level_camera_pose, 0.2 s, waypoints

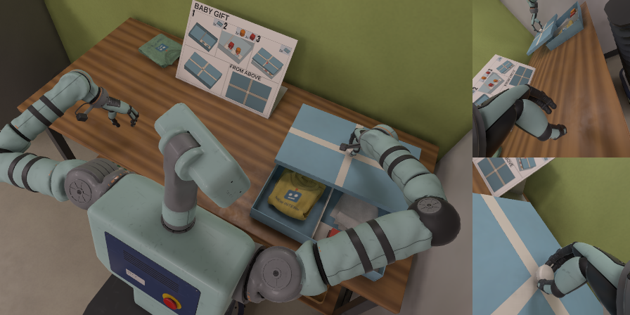R 427 859 619, 2 100 1, 21 -2 98, 24, tips 13 21 104, 19 58 105, 4 58 105. L -306 891 708, 0 100 0, -98 0 -21, 32, tips 13 -17 105, 18 -62 106, 3 -62 105. Base. Camera 994, 5 83 55, 100 -7 0
R607715405502600501521498598024t500500500i500500500m500500500 L423723427500600500402500479032t500500500i500500500m500500500 B500500500

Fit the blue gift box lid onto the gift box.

R604715400502600501522499598010t503524491i499483495m500491496
